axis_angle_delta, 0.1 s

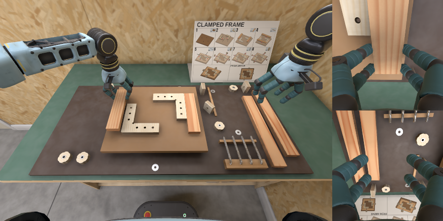R 447 -345 198, 0 0 -100, 1 100 0, 57, tips 19 -37 131, 19 36 131, -19 36 131, -19 -36 131. L 549 193 106, 0 0 -100, -1 100 0, 39, tips 19 27 130, 19 -27 131, -19 -27 131, -19 27 131. Base. Head 0 52. Camera 129 -1 528, 61 0 -79, 0 -100 0

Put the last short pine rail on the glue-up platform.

right position: 0.0 0.0 0.0; rotation: -1.00 -0.05 0.07 0.1; gripper: 5.7; thumb: 0.0 0.0 0.0; index: 0.0 0.0 0.0; middle: 0.0 0.0 0.0; ring: 0.0 0.0 0.0
left position: 0.0 -0.1 -0.9; rotation: 0.11 0.11 -0.99 0.5; gripper: 2.3; thumb: 0.0 -1.9 -0.6; index: 0.0 3.1 -1.2; middle: 0.0 3.1 -1.2; ring: 0.0 -3.0 -1.2
base: 0.0 0.0 0.0
head: 0.1 0.0
